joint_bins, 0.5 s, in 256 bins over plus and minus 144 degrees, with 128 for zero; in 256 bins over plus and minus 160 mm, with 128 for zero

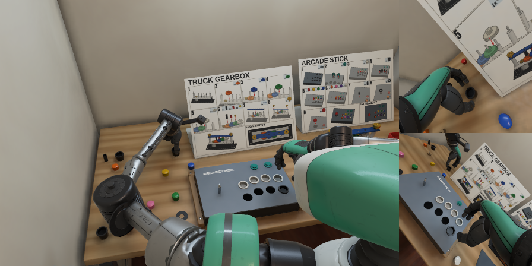R joints 111 34 -101 117 -113 55 -125, 461 38 135, 4 3 -100, 79 61 5, 40, tips 15 20 124, 24 74 125, 6 74 125, -10 40 66, -22 39 59. L joints 75 58 -67 75 57 -60 36, 641 421 46, -2 0 -100, -96 -29 1, 48, tips 15 -15 124, 24 -78 126, 6 -78 125, -9 -40 66, -21 -39 60. Torso joints 240. Base. Camera -183 212 789, 77 11 -63, 12 -99 -2

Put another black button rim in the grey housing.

128 128 128 128 128 128 128 106 128 128 128 128 128 128 128 128 128 128 128 128 128 128 128 127 128 128 128 127 130 129 126 128 128 128 128 128 128 128 128 128 128 128 128 128 128 128 128 128 128 128
